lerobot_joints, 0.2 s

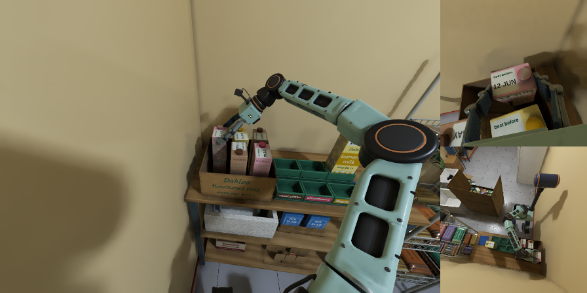R joints -137 -57 -97 75 -18 70 -63, 598 167 199, 2 69 -72, 100 -4 0, 89. Torso joints 179. Base. Head 4 35. Camera 9 141 552, 81 5 -58, 6 -100 0
{"j1.pos": -137.5, "j2.pos": -56.8, "j3.pos": -97.0, "j4.pos": 74.7, "j5.pos": -18.1, "j6.pos": 70.1, "j7.pos": -63.1, "grip.pos": 64, "t1.pos": 179.1, "forward.pos": 0.0, "left.pos": 0.0, "turn_left.pos": 0.0, "pan.pos": 3.6, "tilt.pos": 35.5}

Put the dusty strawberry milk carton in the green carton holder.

{"j1.pos": -139.1, "j2.pos": -54.3, "j3.pos": -95.3, "j4.pos": 68.9, "j5.pos": -16.7, "j6.pos": 75.3, "j7.pos": -61.5, "grip.pos": 57, "t1.pos": 179.6, "forward.pos": 0.1, "left.pos": 0.0, "turn_left.pos": 0.0, "pan.pos": 3.6, "tilt.pos": 35.5}
